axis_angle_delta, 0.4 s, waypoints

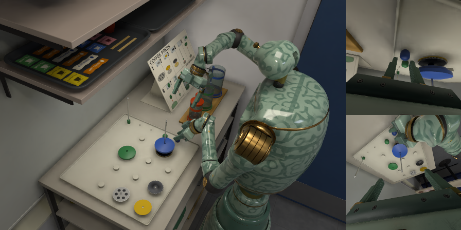R 408 -3 306, 17 46 -87, -95 32 -1, 110. L 424 -17 45, 64 1 -76, -1 100 0, 32. Base. Camera 5 1010 1165, 30 -68 -66, -89 -46 6

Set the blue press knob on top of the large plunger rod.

right position: 0.0 0.0 0.0
left position: -0.1 0.0 -1.9; rotation: -0.30 0.28 -0.91 0.1
base: 0.0 0.0 0.0
